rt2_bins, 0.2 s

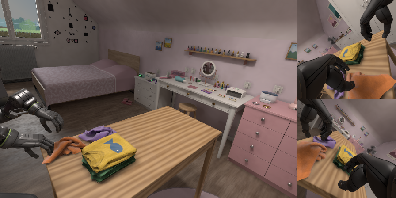R 503 -103 928, 20 13 -97, 82 52 24, 31, tips 12 17 104, 18 61 105, 3 61 105, -11 61 102, -23 63 91. L 466 48 927, 24 -2 -97, -97 9 -24, 30, tips 13 -18 104, 18 -61 106, 3 -61 105, -10 -61 102, -23 -62 92. Base. Camera 869 -602 1387, 5 93 -37, 100 -2 8

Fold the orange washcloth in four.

0 129 125 127 129 128 128 157 128 128 128 128 128 128 128 128 128 128 128 128 128 128 128 129 125 128 129 128 128 159 128 128 128 128 128 128 128 128 128 128 128 128 128 128 128 128 140 122
